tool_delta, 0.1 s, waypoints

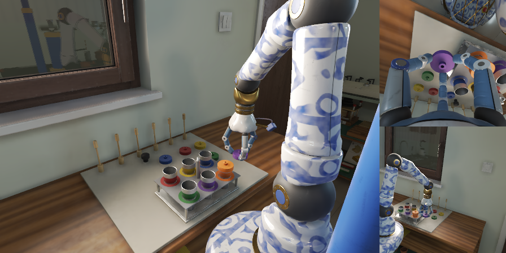R 172 414 689, 0 100 0, -85 0 -52, 43, tips 0 -31 145, 25 17 145, -24 15 145. Base. Camera 522, 0 42 91, 100 0 0

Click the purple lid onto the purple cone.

R504522458500501500485t500527487i467478478m531482481 B500500500
